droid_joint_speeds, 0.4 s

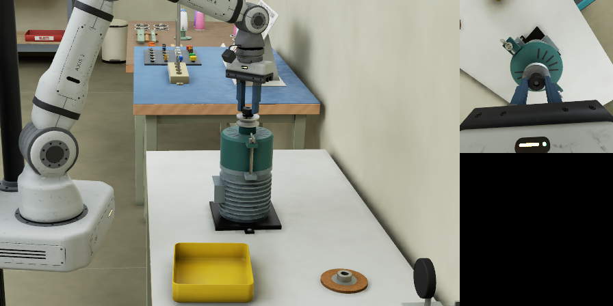R joints -30 16 96 0 67 149, 498 250 1020, 1 0 -100, -88 48 0, 30. Torso joints 407. Base. Camera 558 -1609 1531, -5 95 -32, 100 6 3

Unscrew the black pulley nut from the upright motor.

[0.00, 0.00, 0.00, 0.01, 0.00, -2.07, 0.82, 0.000, 0.000, 0.000, 0.000]
